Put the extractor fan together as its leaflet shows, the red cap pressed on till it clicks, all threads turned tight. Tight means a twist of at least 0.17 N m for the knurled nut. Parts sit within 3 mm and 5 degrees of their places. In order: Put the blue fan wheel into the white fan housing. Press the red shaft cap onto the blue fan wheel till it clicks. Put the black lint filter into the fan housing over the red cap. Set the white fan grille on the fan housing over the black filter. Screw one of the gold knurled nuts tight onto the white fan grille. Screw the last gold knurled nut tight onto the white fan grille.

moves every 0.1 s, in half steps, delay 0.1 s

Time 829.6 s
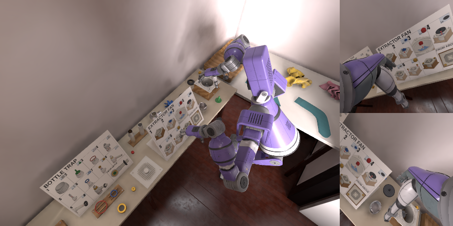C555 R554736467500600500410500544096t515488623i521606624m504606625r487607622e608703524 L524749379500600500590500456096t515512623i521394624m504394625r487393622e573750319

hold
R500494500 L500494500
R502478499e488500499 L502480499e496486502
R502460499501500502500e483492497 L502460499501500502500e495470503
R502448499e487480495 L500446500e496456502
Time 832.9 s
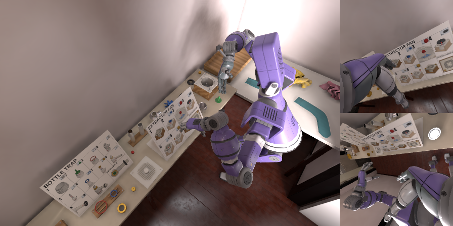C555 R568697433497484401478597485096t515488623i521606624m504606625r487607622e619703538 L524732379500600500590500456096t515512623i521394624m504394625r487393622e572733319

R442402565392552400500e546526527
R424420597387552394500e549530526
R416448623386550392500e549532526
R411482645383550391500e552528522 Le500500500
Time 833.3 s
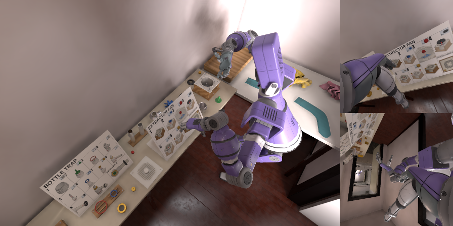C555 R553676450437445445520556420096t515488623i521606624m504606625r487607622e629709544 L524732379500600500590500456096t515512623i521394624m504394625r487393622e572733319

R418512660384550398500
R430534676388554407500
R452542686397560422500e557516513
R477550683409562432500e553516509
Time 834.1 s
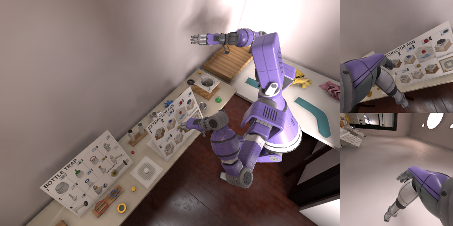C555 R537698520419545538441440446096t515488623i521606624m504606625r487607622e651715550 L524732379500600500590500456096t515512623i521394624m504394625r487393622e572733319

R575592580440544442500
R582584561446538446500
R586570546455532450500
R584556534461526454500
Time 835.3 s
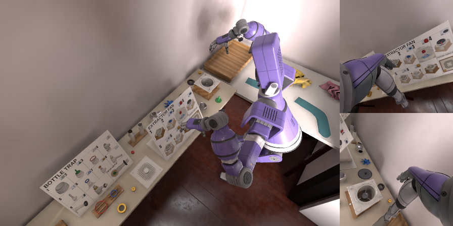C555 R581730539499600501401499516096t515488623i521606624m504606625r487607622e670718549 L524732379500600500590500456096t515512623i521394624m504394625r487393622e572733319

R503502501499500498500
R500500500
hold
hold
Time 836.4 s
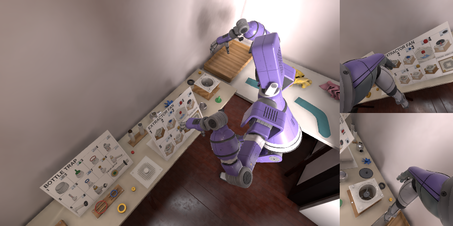C555 R582730539500600500401500516096t515488623i521606624m504606625r487607622e670718549 L523732380501600501589500455096t515512623i521394624m504394625r487393622e572733319

L493504519504508498500e488506508
L492504521504508498500e488502508
R500500500 L490502527504508498500e485500509
L489500529504510500500e482500513
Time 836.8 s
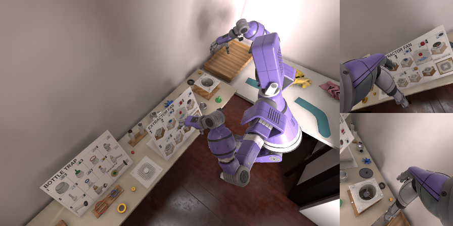C555 R582730539500600500401500516096t515488623i521606624m504606625r487607622e670718549 L522733384502600503586500450096t515512623i521394624m504394625r487393622e569733321

L490502531504512500500e481498516
L490500531502512499500e482494513
L489498534502512499500e477492517
L490498536502510499500e480492514
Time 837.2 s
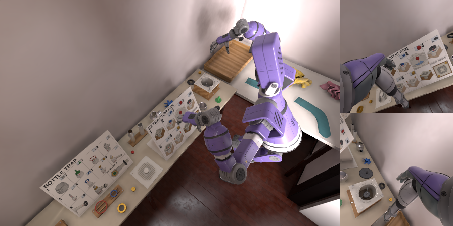C555 R582730539500600500401500516096t515488623i521606624m504606625r487607622e670718549 L520733390503600504582500443096t515512623i521394624m504394625r487393622e566732323

L490498536501510502500e482490513
L490496531499510503500e484486512
L491496528499510503500e487480510
L492494526498508501500e487478510
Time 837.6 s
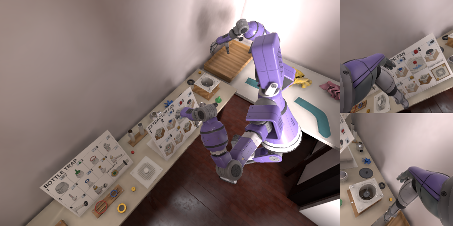C555 R582730539500600500401500516096t515488623i521606624m504606625r487607622e670718549 L518732397502600504578500437096t515512623i521394624m504394625r487393622e561730327

L493496523498508501500e489480510
L494496520499506503500e491482509
L494494516499506503500e493482508
L495494513497504504500e496482502
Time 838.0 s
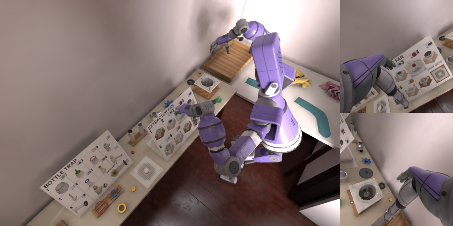C555 R582730539500600500401500516096t515488623i521606624m504606625r487607622e670718549 L516731402501600502574500433096t515512623i521394624m504394625r487393622e559726329

L494496511e498482501
L495498509498502501500e498488501
hold
L499498503498502501500
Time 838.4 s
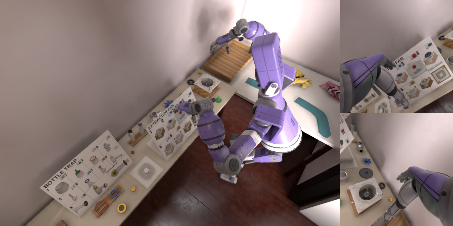C555 R582730539500600500401500516096t515488623i521606624m504606625r487607622e670718549 L515730404500600500573500431096t515512623i521394624m504394625r487393622e558723330

hold
hold
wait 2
B501503499
B502507497
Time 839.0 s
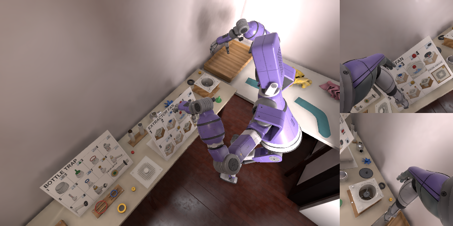C555 R582730539500600500401500516096t515488623i521606624m504606625r487607622e670718549 L515730404500600500572500431096t515512623i521394624m504394625r487393622e558723330

B503511495
B504514494
B505518492
B506522490
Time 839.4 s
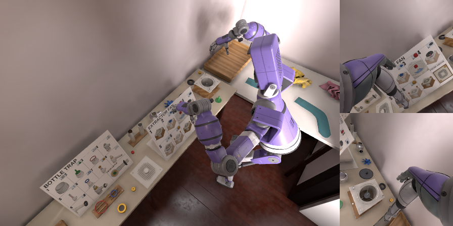C555 R580730536500600500401500517096t515488623i521606624m504606625r487607622e669718545 L512730403500600500572500430096t515512623i521394624m504394625r487393622e554723328

B507525489
B509527488
B510531486
B510534485
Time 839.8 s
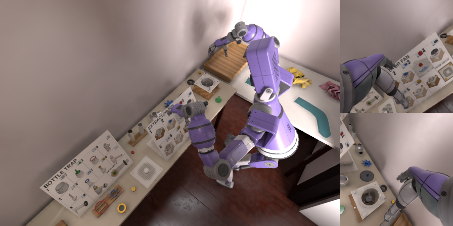C555 R577730531500600500402500520096t515488623i521606624m504606625r487607622e665718537 L505730399500600500569500428096t515512623i521394624m504394625r487393622e544723324

B510536485
B511537484
B512539483
B512540482
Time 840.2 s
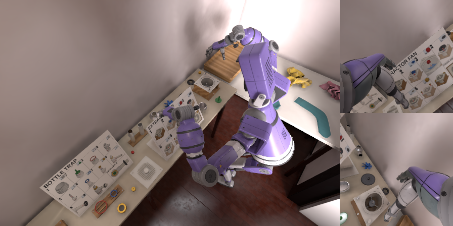C555 R572730523500600500403500524096t515488623i521606624m504606625r487607622e660718525 L494730395500600500566500425096t515512623i521394624m504394625r487393622e529723318

B512540482
B513540482
B513541482
B512540482
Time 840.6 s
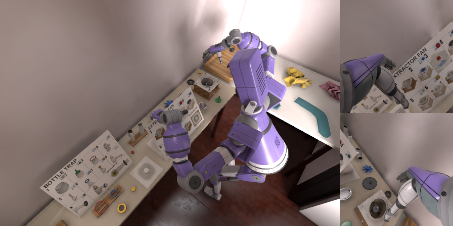C555 R565730514500600500404500529096t515488623i521606624m504606625r487607622e653718512 L481730390500600500562500422096t515512623i521394624m504394625r487393622e512723311

B511539482
B511538483
B511536485
B511535485
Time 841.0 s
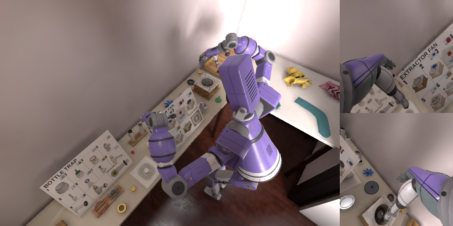C555 R558730506500600500406500534096t515488623i521606624m504606625r487607622e646718500 L467730386500600500558500419096t515512623i521394624m504394625r487393622e495723306

B510532486
B509529487
B508526488
B506523489
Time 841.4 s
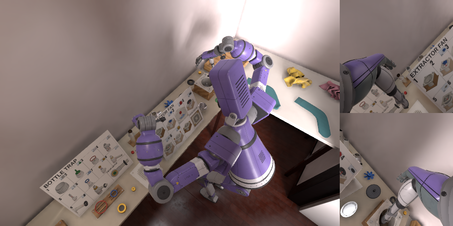C555 R551730500500600500407500538096t515488623i521606624m504606625r487607622e640718490 L456730384500600500555500416096t515512623i521394624m504394625r487393622e481723302

B505520491
R500500500 B505516493
B504512495
B503508496
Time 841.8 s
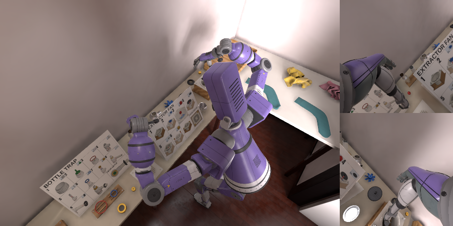C555 R548730495500600500409500540096t515488623i521606624m504606625r487607622e636718483 L449730382500600500553500415096t515512623i521394624m504394625r487393622e472723300

B501505498
hold
hold
L500500500
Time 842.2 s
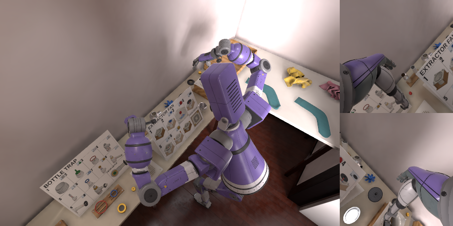C555 R546730495500600500409500541096t515488623i521606624m504606625r487607622e634718482 L447730382500600500552500415096t515512623i521394624m504394625r487393622e469723300

hold
hold
hold
hold
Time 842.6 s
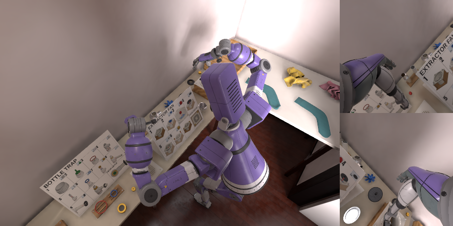C555 R547730495500600500409500541096t515488623i521606624m504606625r487607622e634718482 L448730382500600500552500415096t515512623i521394624m504394625r487393622e469723300

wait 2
Rr500498500
Ri501500500m501500500r500475500
Ri502500500m502500500r501445484
Ri502500500r502441459
Rr502463447
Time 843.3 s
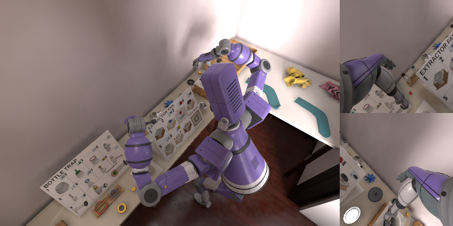C555 R547730495500600500409500541096t515488623i522606624m505606625r488577620e634718482 L447730382500600500552500415096t515512623i521394624m504394625r487393622e469723300

Rr501490465
Rr501499485
Rr501500495
R497502500500498500500t500503501i500494501m500497500
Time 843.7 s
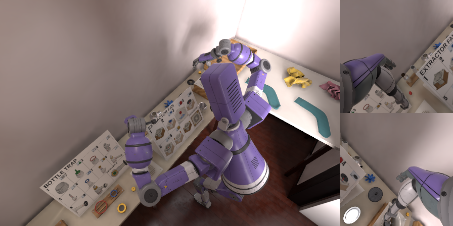C555 R547730495500600500409500541096t515488623i523606624m506606625r490541569e634718482 L447730382500600500552500415096t515512623i521394624m504394625r487393622e469723300

R487510497500492500500t500509501i500488501m500491500
R474518493500486500500t500512501i501486501m500488500
R460528489500478500500t500511500i501488500m500488500
R447536487500472500500t500511500i500489500m500488500
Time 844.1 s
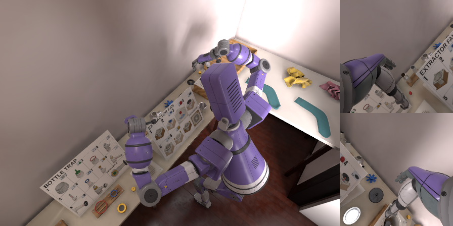C555 R544732494500600500407500536084t515496624i523594626m506598625r490540566e633718482 L448730382500600500552500415096t515512623i521394624m504394625r487393622e469723300

R439544486500468500500t500513500i500489500m500488500
R435548484500464500500t500514500i500495500m500488500
R432550484500462500500t500505500i500495500m501495500
R432548484500462500500t500503500i500496500m501495500
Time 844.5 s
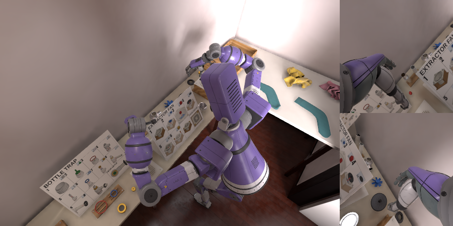C555 R532740491501600500401501515055t515512624i524581626m506583625r490540566e625719485 L448730382500600500552500415096t515512623i521394624m504394625r487393622e469723300

R432548484500462503500t500499500i500499500m500499500
R433548483500462503500t500509499i500496499m500495499r500500499
R433550483501462502500t500502500i500499500m500498500r499500500e438512510
R432548484500464500500t500505500i500496500m500497500
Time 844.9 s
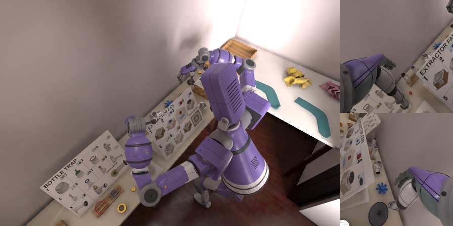C555 R518750488500600500401500487048t515515624i524578625m506578625r490541566e613723489 L448730382500600500552500415096t515512623i521394624m504394625r487393622e469723300

R432548484500464500500t500498500i500501500m500501500r500500501
R432550484500464500500m500501500
R432554484501462502500i500502500
R433560489501466502500
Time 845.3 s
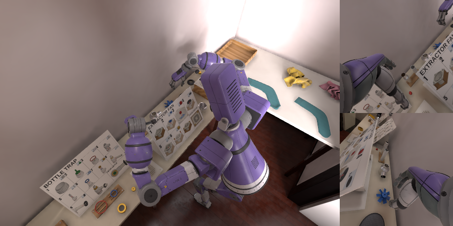C555 R504760484501600500408500462045t515517624i524576625m506577625r490540566e597726490 L447730382500600500552500415096t515512623i521394624m504394625r487393622e469723300

R441576498501476502500
R451588504500486500500
R464588510e460534487
R476576509501498502500e475526489
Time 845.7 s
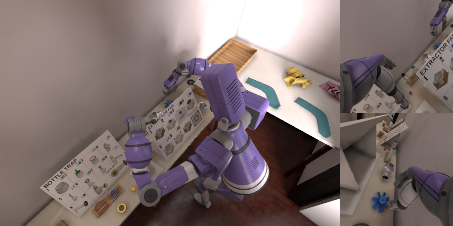C555 R492776483500600500416500445046t515516624i524577625m506577625r490540566e582734487 L447730382500600500552500415096t515512623i521394624m504394625r487393622e469723300

R488558507
R497544503
R500520500
R500506500
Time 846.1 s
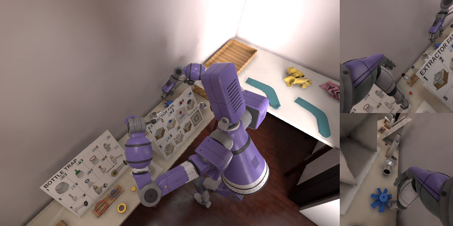C555 R489788485500600500417500444046t515516624i524577625m506577625r490540566e579738485 L447730382500600500552500415096t515512623i521394624m504394625r487393622e469723300

hold
hold
R503516497
R506532492
R508546488
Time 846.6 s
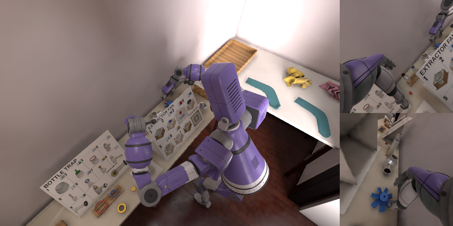C555 R489790484500600500417500445046t515516624i524577625m506577625r490540566e579739485 L447730382500600500552500415096t515512623i521394624m504394625r487393622e469723300

R507548486
R507548489
R502536496
R500528500
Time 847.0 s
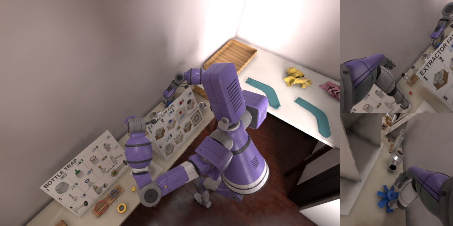C555 R490800482500600500417500445046t515516624i524577625m506577625r490540566e581744485 L447730382500600500552500415096t515512623i521394624m504394625r487393622e469723300

R500524500
hold
R500504500
hold
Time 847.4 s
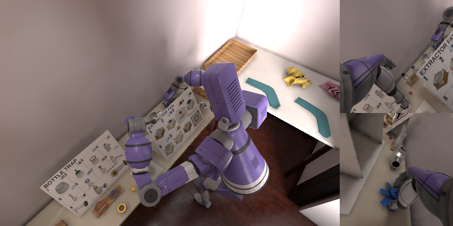C555 R490804482500600500417500445046t515516624i524577625m506577625r490540566e580747484 L447730382500600500552500415096t515512623i521394624m504394625r487393622e469723300

hold
Rt500505500i500495500m500495500
hold
Ri500495500m500495500
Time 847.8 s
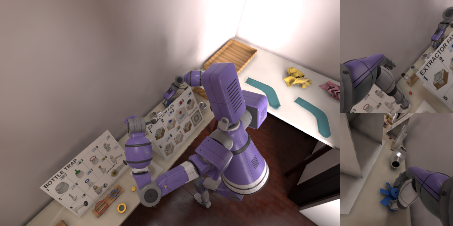C555 R490804482500600500417500445044t515517624i524576625m506576625r490540566e580747484 L447730382500600500552500415096t515512623i521394624m504394625r487393622e469723300

Rt500504500i500495500m500495500
Ri500495500m500495500
Rt500503500i500495500m500495500
Rt500504500i500495500m500495500
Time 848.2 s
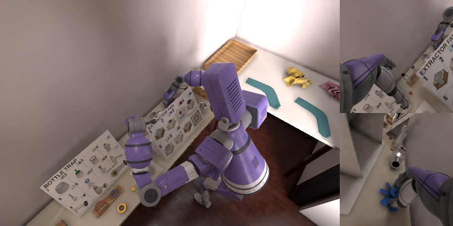C555 R490804482500600500417500445032t515522624i524570625m506569625r490540566e580747484 L447730382500600500552500415096t515512623i521394624m504394625r487393622e469723300

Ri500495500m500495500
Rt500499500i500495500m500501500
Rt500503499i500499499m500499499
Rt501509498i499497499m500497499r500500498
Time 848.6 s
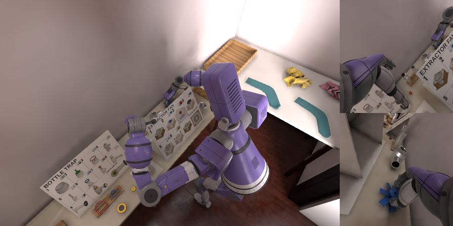C555 R490804482500600500417500445028t515523624i524565626m507566626r490540566e580747484 L448730382500600500552500415096t515512623i521394624m504394625r487393622e469723300

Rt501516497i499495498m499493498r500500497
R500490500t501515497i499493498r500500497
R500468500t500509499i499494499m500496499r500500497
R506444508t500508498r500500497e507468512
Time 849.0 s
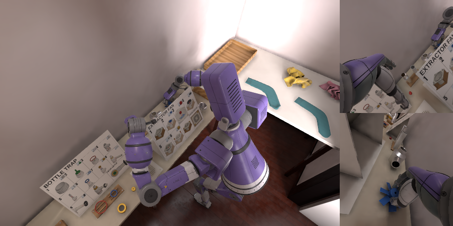C555 R491804482500600500417500445025t515526624i524566625m506565625r490541564e580746484 L447730382500600500552500415096t515512623i521394624m504394625r487393622e469723300

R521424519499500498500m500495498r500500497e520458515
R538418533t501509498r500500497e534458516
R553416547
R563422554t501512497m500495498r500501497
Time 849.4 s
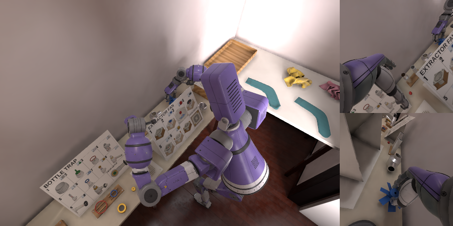C555 R494790486500600500417500445025t515525624i524565626m506565625r490541560e585739487 L447730382500600500552500415096t515512623i521394624m504394625r487393622e469723300

R567420558t501513497i499494498m500494498
R568428563500504500500t501514497i499493498r500501498
R569440570500508500500r500501499
R573460577499516498500e545476504
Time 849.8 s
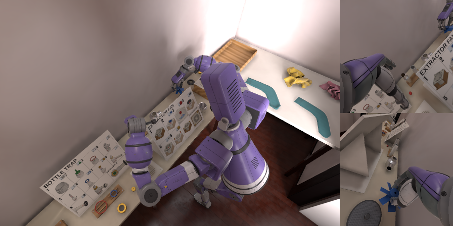C555 R508774498500600500416500445024t515525624i524565625m506565625r490542557e595733489 L447730382500600500552500415096t515512623i521394624m504394625r487393622e469723300

R575478586499526498500t501511497i499494498m500495498r500501499e552480500
R581496584502532499500t501509498i499495499m500496499
R589504572502532499500
R601508551500532500500
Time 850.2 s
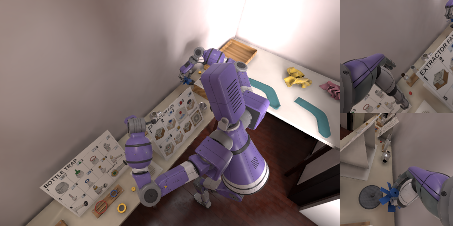C555 R523769514500600500409500460024t515525624i524565625m506565625r490543556e606729489 L447730382500600500552500415096t515512623i521394624m504394625r487393622e469723300

R611508529500528500500
R617508512500526500500
R618504503500524500500t501510498i499494498m500495498
R609510500500522500500t501512498m500494498
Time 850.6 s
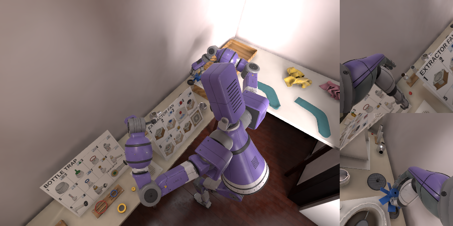C555 R545770522500600500402500479025t515525624i524565626m506565625r490543556e626729485 L448730382500600500552500415096t515512623i521394624m504394625r487393622e469723300

R592518498499518498500t501513497i499493498m500493497
R564528498499512498500
R533534501t501511497i499494498m500495498
R507530499t500509498i499496499m500496499
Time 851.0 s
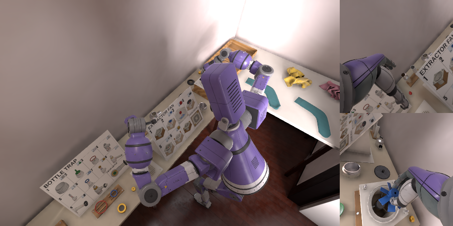C555 R565774522500600500400500493024t515525624i524565625m506564625r490543556e643727477 L448730382500600500552500415096t515512623i521394624m504394625r487393622e469723300

R500516500
R500504500500502500500
hold
hold
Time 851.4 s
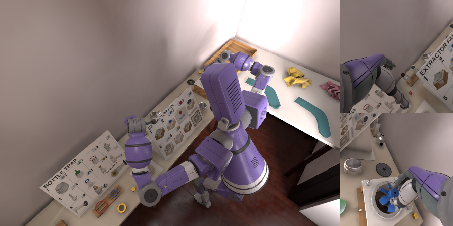C555 R566778522500600500400500493025t515525624i524565625m506565625r490543556e644727477 L447730382500600500552500415096t515512623i521394624m504394625r487393622e469723300

R497516500
R494530500
R496538501
R498536501
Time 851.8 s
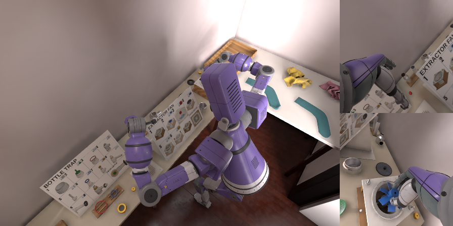C555 R565781521500600500400500494025t515525624i524565625m506565625r490543556e643728477 L447730382500600500552500415096t515512623i521394624m504394625r487393622e469723300

R500530500
R499524498
R500526500
R500532500
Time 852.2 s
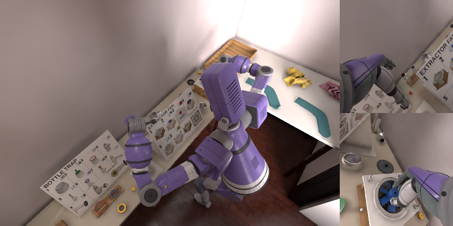C555 R565787522500600500400500494025t515525624i524565625m506565625r490543556e643729477 L448730382500600500552500415096t515512623i521394624m504394625r487393622e469723300

R500534500
R500530500
R500518500
R500506500
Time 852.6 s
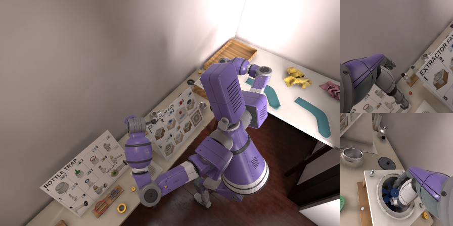C555 R565793522500600499400500494025t515525624i524565625m506564625r490543556e642730478 L448730382500600500552500415096t515512623i521394624m504394625r487393622e469723300

Rt501511498i499495499m500496498
Rt501512497i499494498m500495497
Rt501510498i499495499m500496498
R499502498500498497500t500503500i500498500m500499500
